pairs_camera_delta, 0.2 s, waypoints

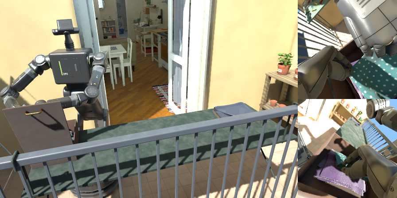R -680 194 1421, 29 84 46, 92 -38 11, 1, tips 16 36 125, 22 53 127, 4 51 126, -13 48 122, -28 49 109. L -646 244 1309, 34 82 47, 90 -42 8, 0, tips 15 -36 124, 20 -49 125, 6 -48 126, -12 -47 122, -28 -49 109. Base. Camera 1623, -4 -91 -42

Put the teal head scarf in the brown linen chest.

R: position x=-1 y=+5 z=+2 rotation rx=+0.0 ry=+0.0 rz=+0.0 grip=-1 thumb thumb_x=+2 thumb_y=+31 thumb_z=-14 index index_x=-4 index_y=-21 index_z=-9 middle middle_x=+1 middle_y=-9 middle_z=-5 ring ring_x=+0 ring_y=+0 ring_z=+0 | L: position x=-1 y=+6 z=+3 rotation rx=-0.1 ry=+0.0 rz=+0.0 thumb thumb_x=+4 thumb_y=-28 thumb_z=-12 index index_x=-1 index_y=+17 index_z=-8 middle middle_x=-1 middle_y=+9 middle_z=-5 ring ring_x=+0 ring_y=-1 ring_z=+0 little little_x=+0 little_y=+0 little_z=+0 | base forward=+0 left=+0 turn_left=+0.0
